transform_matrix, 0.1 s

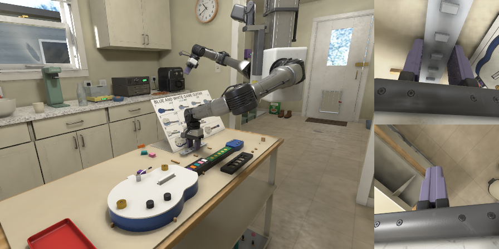R 479 -361 398, 52 2 -85, 10 -99 4, 0. L 500 161 28, 0 -1 -100, 70 -72 1, 37. Base. Camera 617 1169 436, -8 -96 -27, -100 9 -3
right matrix: 0.848 0.100 0.520 0.479 0.107 -0.994 0.017 -0.361 0.519 0.042 -0.854 0.398; gripper: 0.000
left matrix: 0.715 0.699 0.002 0.500 0.699 -0.715 -0.005 0.161 -0.002 0.005 -1.000 0.028; gripper: 0.037
base: 0.000 0.000 0.000

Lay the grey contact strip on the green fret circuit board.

left matrix: 0.715 0.699 0.002 0.500 0.699 -0.715 -0.005 0.161 -0.002 0.005 -1.000 0.031; gripper: 0.034
